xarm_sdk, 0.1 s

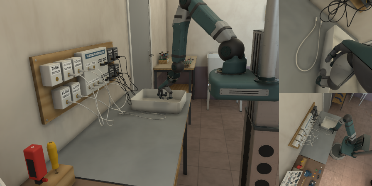R 408 -192 115, -13 0 -99, 90 -42 -12, 12, tips 17 28 107, 18 66 107, 7 43 74. Base. Camera 173 1135 566, 28 -92 -28, -96 -28 -5
arm.set_servo_cartesian([408.4, -191.5, 114.6, -173.3, 3.4, 65.4])
arm.set_gripper_position(104)
arm.move_thumb(17.3, 27.8, 106.6)
arm.move_index(17.7, 65.9, 107.4)
arm.move_middle(6.6, 43.3, 74.4)
base.move(0.0, 0.0, 0.0)

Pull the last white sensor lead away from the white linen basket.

arm.set_servo_cartesian([410.1, -185.4, 98.6, -174.8, 1.6, 63.1])
arm.set_gripper_position(103)
arm.move_thumb(17.2, 27.2, 106.4)
arm.move_index(17.7, 66.0, 107.4)
arm.move_middle(6.6, 43.3, 74.6)
